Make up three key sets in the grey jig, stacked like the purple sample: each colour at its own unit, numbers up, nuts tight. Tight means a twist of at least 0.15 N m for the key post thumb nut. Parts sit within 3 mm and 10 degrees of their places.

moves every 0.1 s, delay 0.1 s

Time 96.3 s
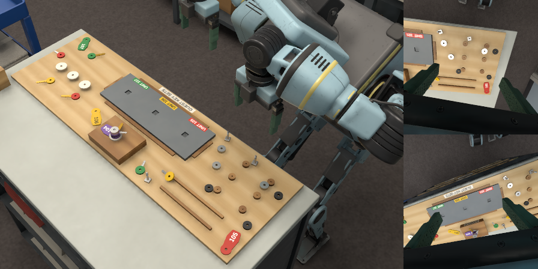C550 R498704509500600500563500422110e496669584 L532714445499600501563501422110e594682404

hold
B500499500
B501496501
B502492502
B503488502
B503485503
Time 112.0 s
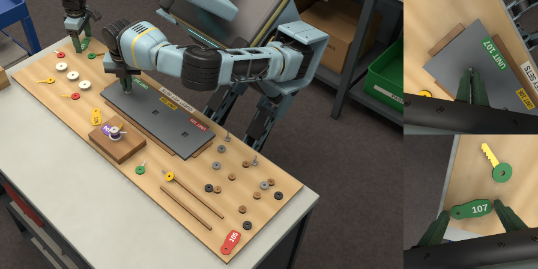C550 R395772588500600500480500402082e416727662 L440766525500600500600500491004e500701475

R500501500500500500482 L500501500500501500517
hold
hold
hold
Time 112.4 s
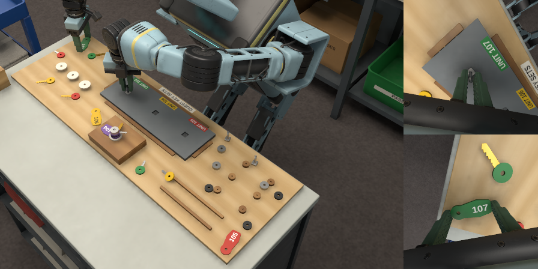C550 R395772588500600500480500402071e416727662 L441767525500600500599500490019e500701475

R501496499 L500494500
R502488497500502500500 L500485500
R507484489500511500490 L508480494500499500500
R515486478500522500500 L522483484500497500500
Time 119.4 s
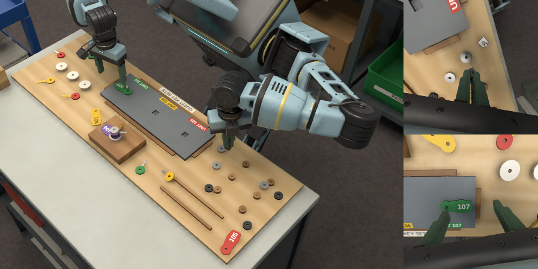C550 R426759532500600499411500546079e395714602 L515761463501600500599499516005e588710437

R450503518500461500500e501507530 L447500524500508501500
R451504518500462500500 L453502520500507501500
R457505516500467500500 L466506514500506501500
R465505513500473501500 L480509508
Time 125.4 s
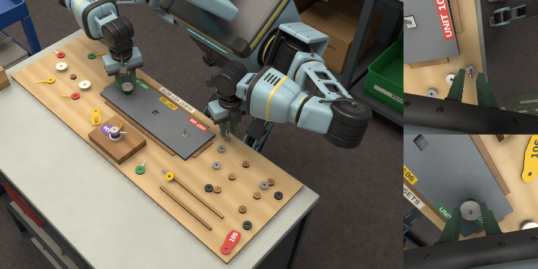C550 R441765523500600500408500460034e397715587 L519765476500600501592500540022e586710437

R500505500 L500505500
R500505500 L500505500
R500505500
R500505500
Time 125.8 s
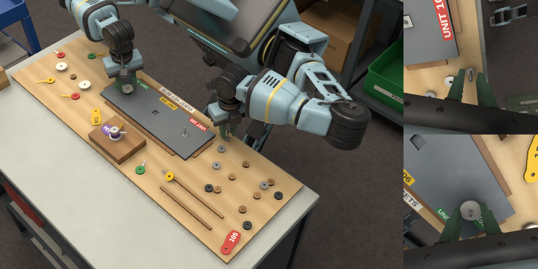C550 R441767523500600500408500460034e397717587 L519767477500600501592500540022e586711437

R500505500
R500505500
hold
hold
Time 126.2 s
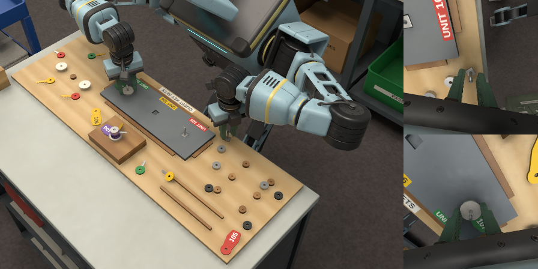C550 R441769523500600500408500460034e396718587 L519768476500600501592500540022e586711437

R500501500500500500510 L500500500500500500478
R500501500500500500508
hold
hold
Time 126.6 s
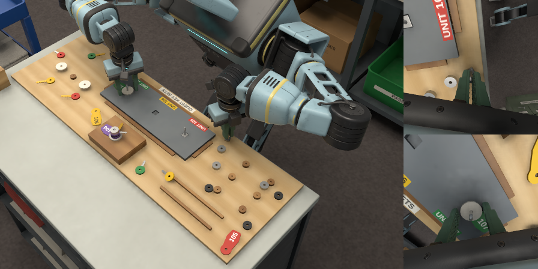C550 R441769524500600500408500460042e396718587 L519768477500600501592500540005e586711437

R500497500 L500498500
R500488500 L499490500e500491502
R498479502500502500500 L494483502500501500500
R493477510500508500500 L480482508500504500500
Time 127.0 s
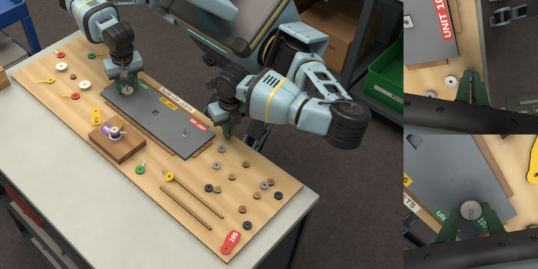C550 R441767523500600500408500460042e397717587 L519766476500600501592500540005e586710437

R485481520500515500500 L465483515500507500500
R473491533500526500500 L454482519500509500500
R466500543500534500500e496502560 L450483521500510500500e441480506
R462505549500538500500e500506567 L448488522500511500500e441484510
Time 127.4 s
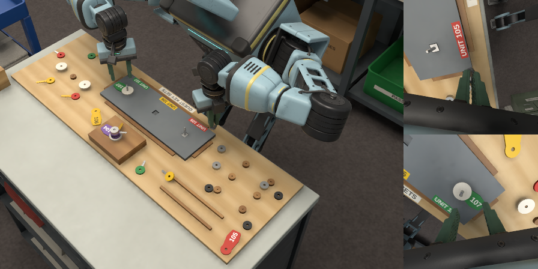C550 R435759532500600500402500483042e395714598 L505758482500600500595500531006e569702437

R462505550500540500500e506510568 L448494521500511501500e443490513
R462506550501540500500e512513566 L448504521500511501500e445498514
R462506548501539500500e516513560 L449512520500510501500e447504516
R466506543500535500500 L455517518500509500500e453509516
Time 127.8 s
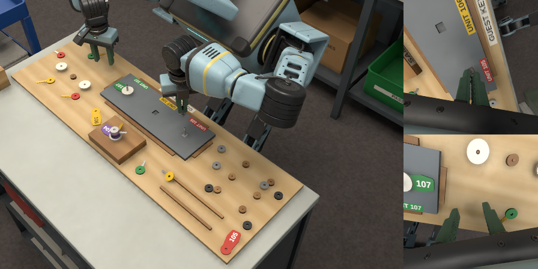C550 R418762553500600499409500541042e398718627 L483755491500600500599500515005e543697443

R472506536500529500500 L462516515500508501500e462510515
R481508526501520500500 L472514511500506501500e474508511
R489508515501512500500 L483510506500503501500
R495505506 L492506502
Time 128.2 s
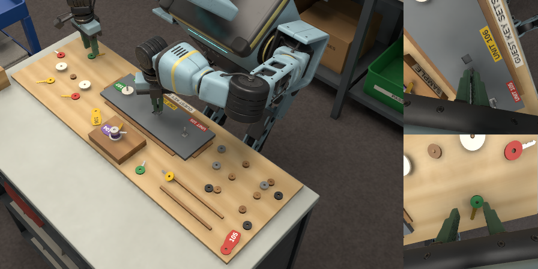C550 R406765569501600499435501576042e405723646 L466762498500600500600500503005e526701449

R498502502
R500500500500500500500
R500500500
R500501500500500500496
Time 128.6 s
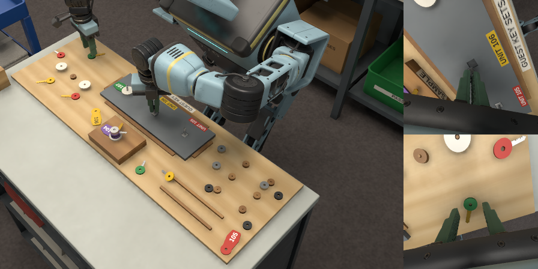C550 R404766571501600500439501579042e406724648 L464764499500600500600500503005e524702450

R500503500 L500500502
R500504500 L500501504
R500505500500499500500 L500501505501501500500
R500505500 L501501505
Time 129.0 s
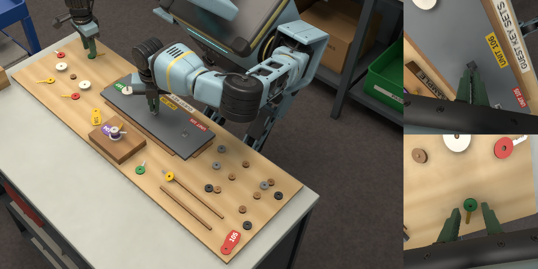C550 R404767571501600500438501579038e406724648 L464764500500600500600500503005e524702450

R500505499 L501501505
R500505500 L500502504
R500505500 L500504503
R500505500 L500505501
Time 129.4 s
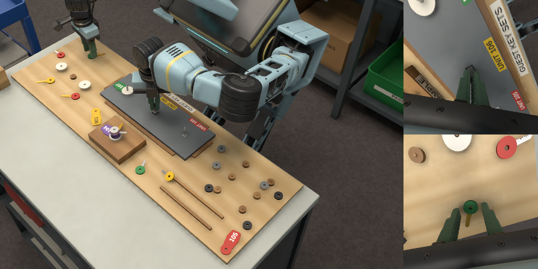C550 R404769571501600500438501578038e406724648 L464764502499600501600501502005e523702451

R500505500 L500505500
R500505500 L500504500
R500505500
R500505500
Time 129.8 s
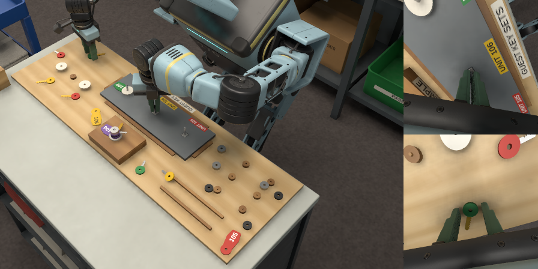C550 R404772571501600500438501578038e406725648 L464767502499600501600500502005e522703450

hold
hold
R500501500500500500480 L500500500500500500540
L500500500500500500540
L500500500500500500540
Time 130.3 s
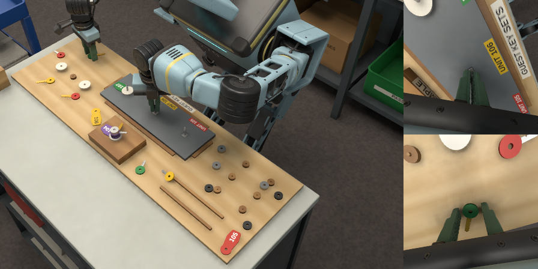C550 R404772571500600500438500578036e406725648 L464766502499600501600501502006e522703451

L500500500500500500540
L500500500500500500540
L500500500500500500529
R500501500500499500490
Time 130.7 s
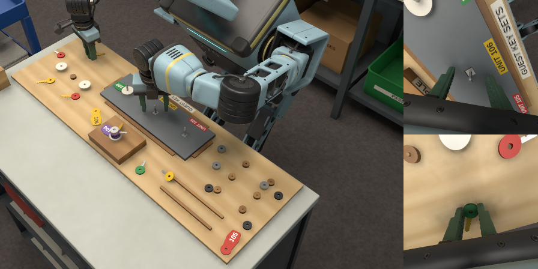C550 R404772571500600500438500578025e406725648 L464767502499600501600501502063e522703450

hold
R501499499 L500498499
R502492498 L500489499
R505484494500497500500 L502480496500499500500
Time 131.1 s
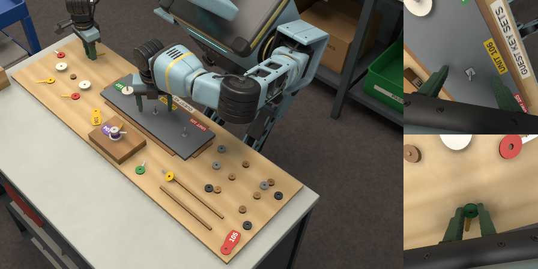C550 R404772571500600500437500578025e406725648 L464766502499600501600501502078e522703450

R514483483500490500500 L509481481500495500500
R523486470500483500500 L517488465500491500500e531493485
R530488460500478500500e482485456 L524495452500487500500
R533488456500475500500 L527499445500486499500
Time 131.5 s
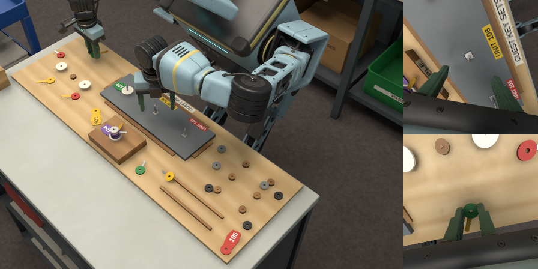C550 R410766564500600500427500568025e402722640 L468759494499600501600501509078e530700447

R534488456500474500500 L528500443500485499500
R535489456500474500500 L528500443500485500500
R535489455500474500500 L528501443500485500500e547508488
R534489456500475500500 L528502443500485499500e543507492
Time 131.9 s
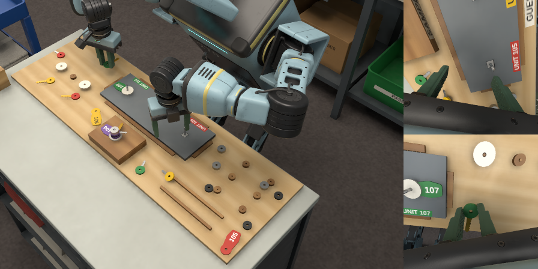C550 R425761545500600500407500535025e395716615 L479759470499600501595500531078e551703438

R531494461499478499500 L527503443499485499500e538507495
R526500468499481499500 L527504444499485500500
R518505477499486500500 L528503444500486500500
R511506485500492500500 L528503443500485500500
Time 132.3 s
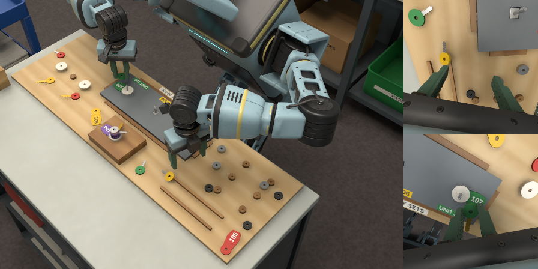C550 R438758528500600500400500502025e396712592 L491760445499600501586500552078e569707436

R504504493500496500500 L527503444499485499500e523506501
L527504444499485499500e517505501
R500500501 L527503444500485500500e514505501
L527504444500486500500
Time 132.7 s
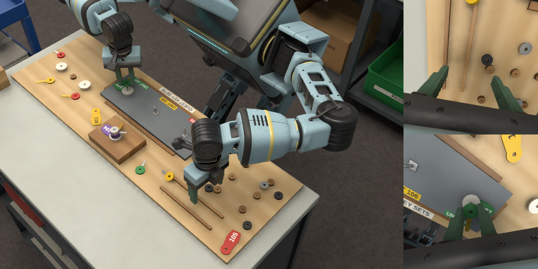C550 R441760523500600500400500494025e397713587 L504761419500600501572500570078e579711436

L525504447499487500500
L521505455499488500500
L515507468500491500500
L509509480500495499500
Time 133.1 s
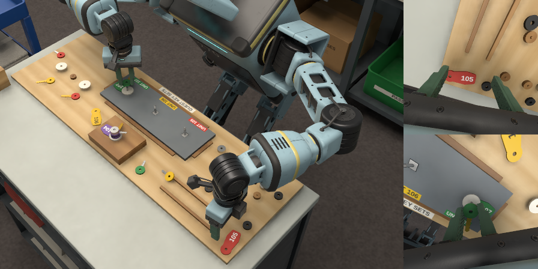C550 R441760524500600500400500494025e397713587 L515763397499600501556499583078e582713435

L503506491499498499500
L500502498
hold
hold
